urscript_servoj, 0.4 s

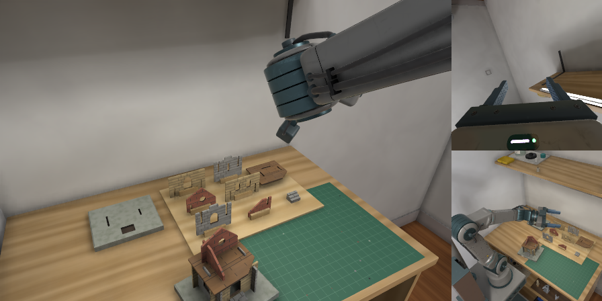R joints -10 -21 -12 141 -103 55 -47, 413 -196 440, 57 -80 -19, 81 53 23, 82. Torso joints 529. Base. Camera 23 202 592, 77 -38 -51, -43 -90 1
servoj([-0.1798, -0.3586, -0.2051, 2.4571, -1.7954, 0.9627, -0.8137])
rq_move(65)
set_torso([0.529])
set_base([0.000, 0.000, 0.0000])

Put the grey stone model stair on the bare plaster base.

servoj([-0.1781, -0.2230, -0.2459, 2.3954, -1.6416, 0.9334, -0.5945])
